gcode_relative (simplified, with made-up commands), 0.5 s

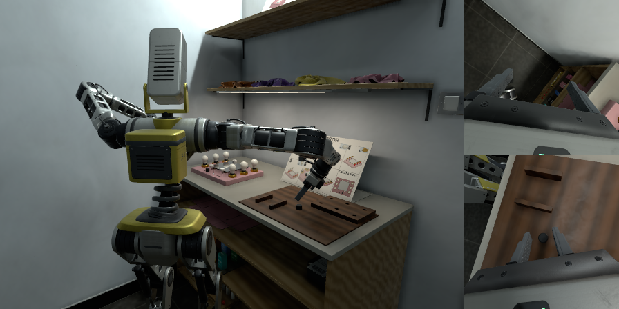R 195 -497 68, 16 50 -85, 96 -29 0, 42. L 392 286 169, 12 32 -94, 94 -34 0, 110. Base. Camera -902 -377 493, 96 14 -22, 15 -99 -1

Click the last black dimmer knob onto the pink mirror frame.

T1 G91 G1 X-3.2 Y-3.0 Z-11.6
